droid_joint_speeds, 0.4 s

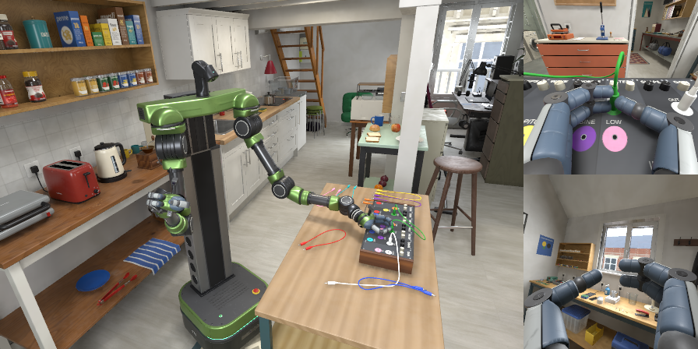R joints 40 3 140 57 -51 28, 498 -469 451, 69 -52 51, -68 -70 22, 21, tips 0 -19 129, 12 18 131, -12 18 131. L joints 18 26 64 73 -37 15, 817 411 81, 91 38 -14, 37 -92 -9, 1, tips 0 14 125, 12 -5 131, -12 -5 131. Torso joints 529. Base. Camera 1325 -802 877, -69 61 -39, 68 74 -5

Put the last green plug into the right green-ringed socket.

[0.01, 0.00, 0.01, 0.01, 0.00, 0.00, 0.83, 0.000, 0.000, 0.000, 0.000, 0.000, 0.000, 0.000, 0.000, 0.000, 0.00, -0.01, 0.12, -0.07, -0.01, 0.10, 1.00, 0.000, 0.000, 0.000, 0.000, 0.000, 0.000, 0.000, 0.000, 0.000, 0.000, 0.000, 0.000, 0.000]
